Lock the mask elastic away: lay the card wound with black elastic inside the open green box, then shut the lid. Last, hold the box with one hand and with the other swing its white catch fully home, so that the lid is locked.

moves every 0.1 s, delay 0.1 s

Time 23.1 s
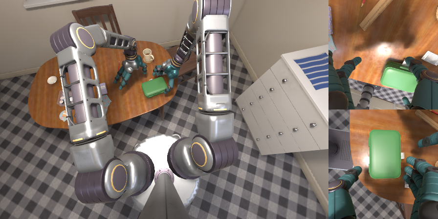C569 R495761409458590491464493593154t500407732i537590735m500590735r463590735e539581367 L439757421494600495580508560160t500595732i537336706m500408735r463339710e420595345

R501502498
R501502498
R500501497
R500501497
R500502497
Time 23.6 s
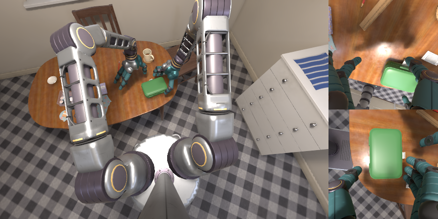C569 R495763409458590491464493593154t500407732i537590735m500590735r463590735e539582367 L439757421494600495580508560160t500595732i537336706m500408735r463339710e420595345

R500504498
R499508500
R499511501
R499509501
R499505501
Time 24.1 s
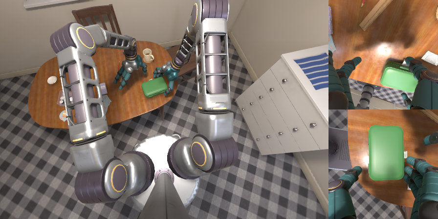C569 R495768409458590490463493593154t500407732i537590735m500590735r463590735e539587369 L439757421494600495580508560160t500595732i537336706m500408735r463339710e420595345

R499501500
R499499500
R499498503
R499498505
R499498507
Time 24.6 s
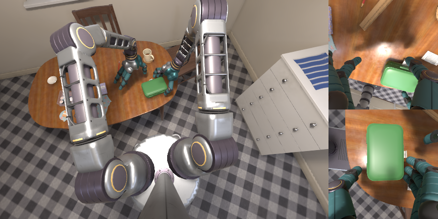C569 R494769411458590491464493593154t500407732i537590735m500590735r463590735e539588370 L439757421494600495580508560160t500595732i537336706m500408735r463339710e420595345

R500500506
R501506504
R502513502
R502516501
R502514500
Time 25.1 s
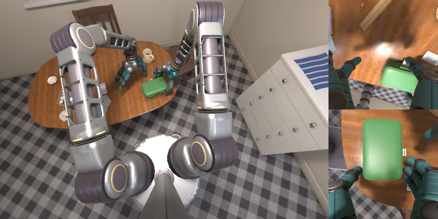C569 R495774413458590490463493593154t500407732i537590735m500590735r463590735e539594372 L439757421494600495580508560160t500595732i537336706m500408735r463339710e420595345

R501507500
R500501499
hold
hold
Rt500504500i500498500m500498500r500498500 L506505500500501500500
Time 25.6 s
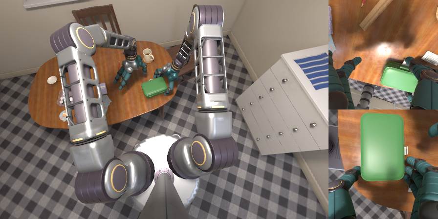C569 R495776414458590491464493593154t500407732i537590735m500590735r463590735e540596372 L439757421494600495580508560160t500595732i537336706m500408735r463339710e420595345

Rt500509500i500492500m500492500r500492500 L514512502500502500500
Rt500512500i500489500m500489500r500488500 L522519503500503500500e519523511
R500498499i500488500m500489500r500488500 L525523503501503500500
Rt500502500i500501500m500488500r500488500 L520525501501502501500
Rt500493500m500488500r500489500 L512524498
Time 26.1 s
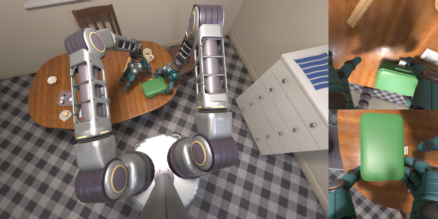C569 R495776413458590491464493593133t500416732i537582735m500578735r463576735e539596372 L449768422493600495582509557160t500595732i537336706m500408735r463339710e428604349

Rt500499500i500498500m500501500r500501500 L505520496
Rt500510501i500493500m500499500r500500501 L502516495
Rt500521500i500488500m500498500r500497500 L500508497
R499498499m500491500r500493500 L500501498501501499500
Rt500520499i500485500m500483499r500489499
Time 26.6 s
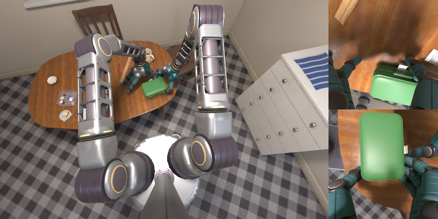C569 R495776413458590491464493593131t500419732i537580734m500578735r463569735e540596372 L450776422493600495582508556160t500595732i537336706m500408735r463339710e429610350

Ri500484500m500480499
Rt500519499i500483500m500479499r500493499
Ri500485500
Rr500498500
hold
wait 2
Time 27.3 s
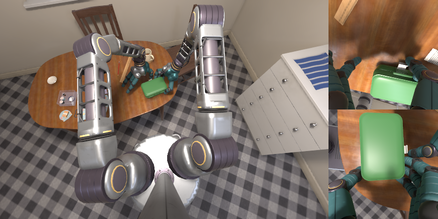C569 R495776413458590491464492593130t500419732i537578734m500578735r463560734e540596372 L450776422493600496583508556160t500595732i537336706m500408735r463339710e429609350

hold
L500499497
L501499495
L501498494
L501497494
R499498499500500499500 L502498493
L502498493
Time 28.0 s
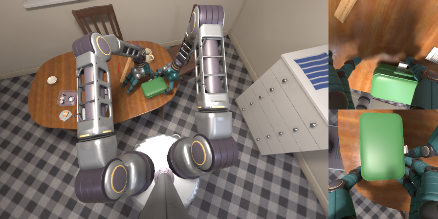C569 R495776413458590491463493593130t500419732i537577734m500577734r463560734e539596372 L451776420493600496582508556160t500596732i537336706m500408735r463339710e429608350

R499498499500500500500 L499498500500500500500t500500499
hold
hold
R500498499
hold
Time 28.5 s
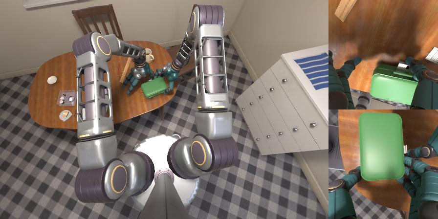C569 R495776413458590490463493593130t500418731i537576734m500576734r463560734e540596372 L451776420493600496582508557160t500595731i537336706m500408735r463339710e429608350

hold
L501497497t500500501
L501497496
L501495496
L501492496
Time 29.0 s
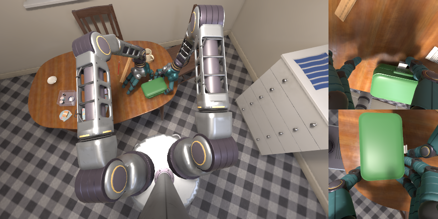C569 R496776413458590491463493593130t500418731i537576734m500576734r463560734e540596372 L451775419493600496582508557161t500596732i537336706m500408735r463339710e429607350

L501490496t500499500
L501489496
L501489496
L500489496
L499491500
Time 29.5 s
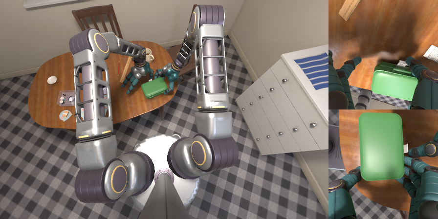C569 R496776413458590490463493593130t500418731i537576734m500576735r463560734e540596372 L452771418493600496582508557160t500596732i537336706m500408735r463339710e429602349

L497495506
L495500510
L495505509
L497510506
L499513501
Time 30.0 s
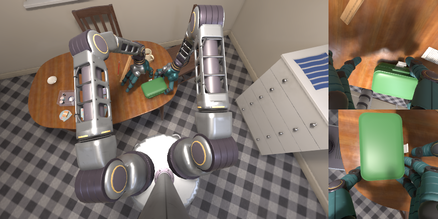C569 R495776413458590491463492593130t500418731i537576734m500576734r463560734e540596372 L450771422493600495582508556160t500595732i537336706m500408735r463339710e428608350

L500510496
L501504494
L501500494
L500499497
hold
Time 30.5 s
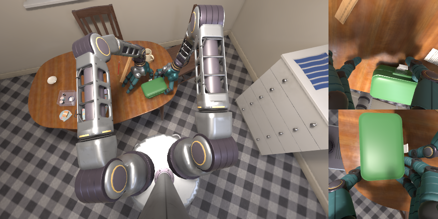C569 R495776413458590491463493593130t500418731i537576734m500576734r463560734e540596372 L451775421493600496582508556160t500595732i537336706m500408735r463339710e428609350

hold
L500498498
L500497496
L500496496
L500494496
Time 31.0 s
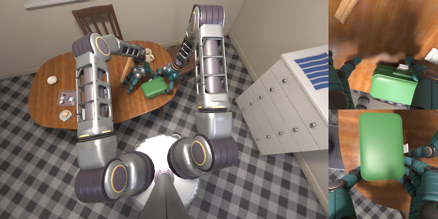C569 R495776413458590491463493593130t500418731i537576734m500576734r463560734e540596372 L451775420493600496582508556160t500595732i537336706m500408735r463339710e428608350

L501492497
L501490497
L501489496
L501489495
L501490494
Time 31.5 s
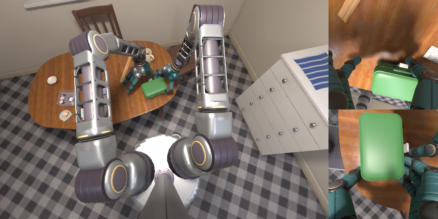C569 R495776413458590491463493593130t500418731i537576734m500576734r463560734e540596372 L451771419493600496582508557160t500595732i537336706m500408735r463339710e428604349

L501491495
L501491495t500500499
L501493495
L501494495
L500496496
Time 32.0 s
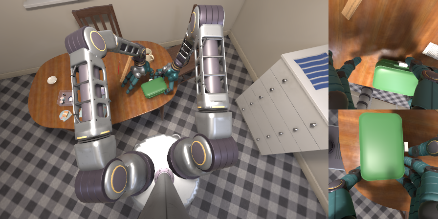C569 R495776413458590491463492593130t500418731i537576734m500576734r463560734e540596372 L452768417493600496582508557160t500595731i537336706m500408735r463339710e428600348

L500496497
hold
L500498497
Lt500500501
hold
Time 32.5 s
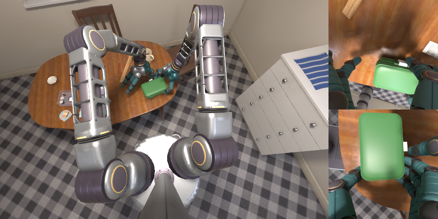C569 R495776413458590491463492593130t500418731i537576734m500576734r463560734e540596372 L452767416493600496582508557160t500595731i537336706m500408735r463339710e428599348

hold
Rt500511500i500494500m500491500 L497499505
Rt500501500i500500501m500500501 L494497511500501500500
Rt500499500i500501500m500501500r500501500 L490488510
R499498499t500498500i500501500m500501500r500502500 L487476506
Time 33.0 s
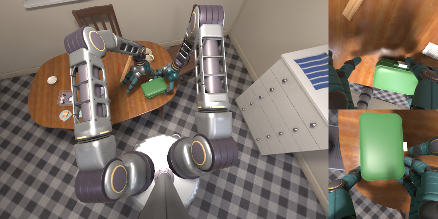C569 R495776413458590491463492593133t500417731i537577734m500578735r463560734e540596372 L451767419493600495583508556160t500596732i537336706m500408735r463339710e426601348

Rt500498500i500502500m500501500r500503500 L483462502
Rt500497500i500503500m500502500r500504500 L480454497e484474488
Rt500493500i500509500m500508500r500513500 L479451496e485473487
R500497499t500489500i500514499m500515499r500523500 L479452497e485477487
R504490500t500486500i500514500m500515499r500526500 L480453497e486480487
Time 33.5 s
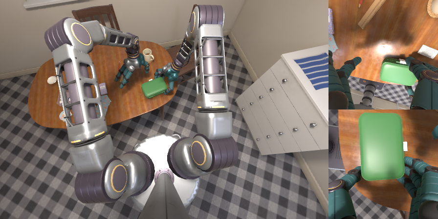C569 R495776413458590490463493593144t500412731i537584734m500584735r463569734e540596372 L441745420493600497583507556160t500596732i537336706m500408735r463339710e418584340

R508480501t500492500i500507500m500508499r500519500 L482456497e488483488
R512472501t500498500m500501500 L485465497e491489492
R514468502i500499500m500498500 L489475497e495496497
R517466504t500501500 L494488498
R520463506
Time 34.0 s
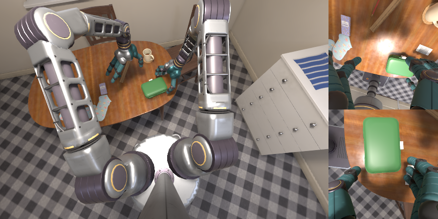C569 R501764415458590492464492593161t500404732i537593734m500594734r463592734e543584368 L434727419493600497583507556160t500595732i537336706m500408735r463339710e413575334

R524460508
R525460509
R521467508
R515477505
R508488502e496501501
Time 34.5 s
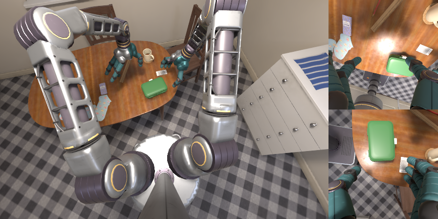C569 R513745419458590492464492593161t500404732i537593734m500593734r463592734e548573362 L433727419493600496583508556160t500595732i537336706m500408735r463339710e413575334

L499498499
hold
L499498498
hold
hold
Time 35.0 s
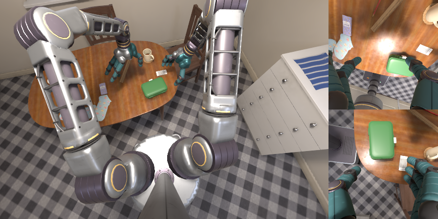C569 R514744420458590490463493593161t500404732i537593734m500593734r463592734e547573362 L434727419493600496583508556160t500595732i537336706m500408735r463339710e413575334

hold
hold
hold
hold
hold
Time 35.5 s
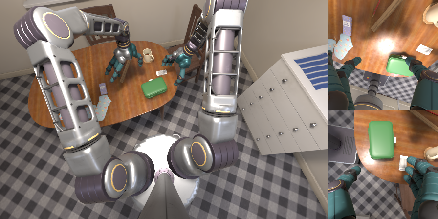C569 R514744420458590490463493593161t500404732i537593734m500593734r463592734e547573362 L434727419493600496583508556160t500595732i537336706m500408735r463339710e413575334

hold
hold
hold
hold
hold
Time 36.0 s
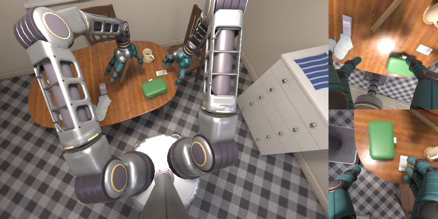C569 R514744420458590490463493593161t500404732i537593734m500593734r463592734e547573362 L434727419493600496583508556160t500595732i537336706m500408735r463339710e413575334

done
